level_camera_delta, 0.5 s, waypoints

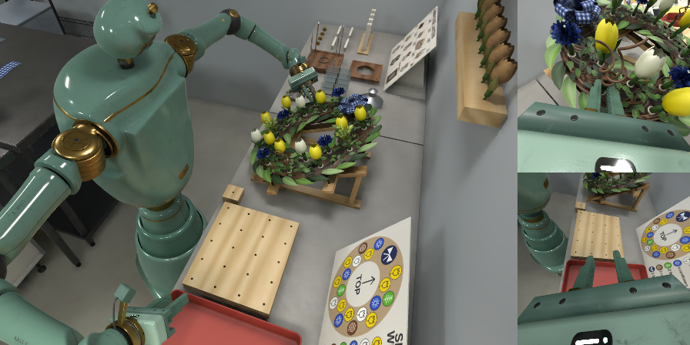R -184 717 286, 40 57 72, 90 -39 -20, 34. L 207 829 1127, 39 34 -86, -90 33 -28, 11. Base. Camera 971, -1 75 67, 100 1 0

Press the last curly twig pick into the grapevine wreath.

R501500500500500500500 L507515497501500500496 B500500500
